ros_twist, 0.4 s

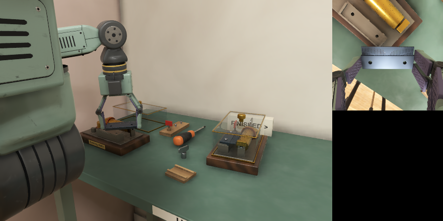R 598 158 916, 8 3 -100, 56 -83 2, 89. Base. Camera 80 -282 1143, 84 47 -28, 48 -88 -3

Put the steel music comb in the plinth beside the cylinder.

twist: {linear: {x: 0.047, y: 0.120, z: -0.015}, angular: {x: 0.02, y: 0.14, z: -1.16}}
gripper: {position: 0.080}
cmd_vel: {linear: {x: 0.000, y: 0.000}, angular: {z: 0.000}}
